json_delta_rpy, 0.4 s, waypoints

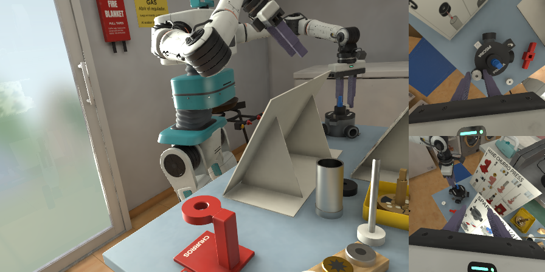R 415 -106 333, 54 33 -78, 53 -85 0, 64. L 545 191 94, 0 0 -100, -75 -66 0, 37. Base. Camera 564 -1017 386, -46 84 -31, 89 44 -12

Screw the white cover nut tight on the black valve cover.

{"right": {"position": {"x": -0.1, "y": 0.3, "z": 0.4}}, "left": {"position": {"x": -0.2, "y": 0.0, "z": -0.1}, "rotation": {"roll": -0.1, "pitch": -0.4, "yaw": 50.8}}}
